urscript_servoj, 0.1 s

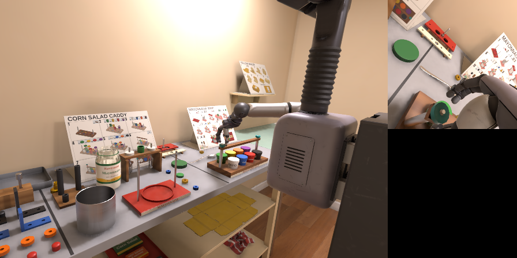R joints 110 72 70 116 -119 -68 66, 511 -252 1013, 0 1 -100, 96 -26 0, 44, tips 12 11 105, 20 67 105, 5 67 105, -8 34 55. Torso joints 806. Base. Camera -129 590 1317, 69 -69 -23, -69 -72 6
servoj([1.9116, 1.2495, 1.2172, 2.0209, -2.0714, -1.1827, 1.1572])
rq_move(116)
set_thumb([0.012, 0.011, 0.105])
set_index([0.020, 0.067, 0.105])
set_middle([0.005, 0.067, 0.105])
set_ring([-0.008, 0.034, 0.055])
set_torso([0.806])
set_base([0.000, 0.000, 0.0000])

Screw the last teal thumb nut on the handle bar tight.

servoj([2.0150, 1.2351, 1.2683, 1.9966, -1.9504, -1.2823, 1.0827])
set_index([0.020, 0.067, 0.106])
set_base([0.000, 0.000, -0.0001])
